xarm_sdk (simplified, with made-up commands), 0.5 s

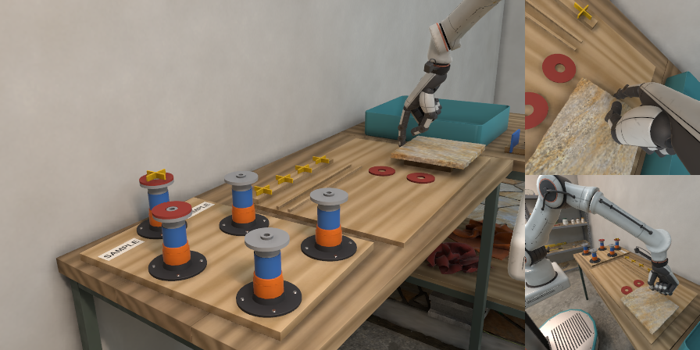R 455 -519 915, -43 -1 -90, 87 -27 -41, 0, tips 46 111 134, 43 172 164, 8 57 91, -14 54 84, -31 53 78. Base. Camera 151 1049 1355, 47 -81 -34, -87 -49 -4
arm.set_servo_cartesian([454.7, -518.6, 914.5, -155.3, 7.4, 75.9])
arm.set_gripper_position(0)
arm.move_thumb(45.9, 111.0, 134.4)
arm.move_index(42.9, 172.5, 164.4)
arm.move_middle(7.5, 57.0, 91.0)
arm.move_ring(-13.7, 53.9, 83.8)
arm.move_little(-31.2, 53.2, 77.6)
base.move(0.0, 0.0, 0.0)

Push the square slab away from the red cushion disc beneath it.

arm.set_servo_cartesian([427.7, -515.2, 913.6, -154.3, 7.4, 76.2])
arm.move_thumb(45.9, 111.1, 134.2)
arm.move_index(39.8, 146.8, 175.3)
arm.move_middle(7.5, 57.1, 90.9)
arm.move_ring(-13.7, 54.0, 83.7)
arm.move_little(-30.8, 53.0, 77.7)
base.move(-0.2, 0.0, 0.0)
